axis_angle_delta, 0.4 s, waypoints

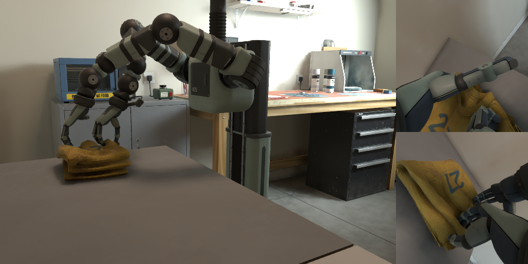R 487 12 67, -10 -1 -99, 99 7 -10, 31, tips 13 17 104, 18 60 105, 3 61 105, -11 62 102. L 573 0 77, -32 3 -95, -94 9 32, 71, tips 96 8 50, 17 -76 106, 3 -76 105, -11 -76 102. Base. Camera 774 1103 310, -49 -85 -19, -87 50 1

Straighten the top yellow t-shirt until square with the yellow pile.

right position: 0.0 0.0 0.0; gripper: 1.7; thumb: 0.0 0.6 0.0; index: 0.0 -0.8 0.0; middle: 0.0 -0.9 0.0; ring: 0.0 -0.8 0.0
left position: 0.0 0.0 0.0; rotation: -0.28 0.85 -0.45 0.1; gripper: 7.2; thumb: 0.0 0.0 0.1; index: 0.0 0.0 0.0; middle: 0.0 -0.1 0.1; ring: 0.0 0.0 0.0
base: 0.0 0.0 0.0
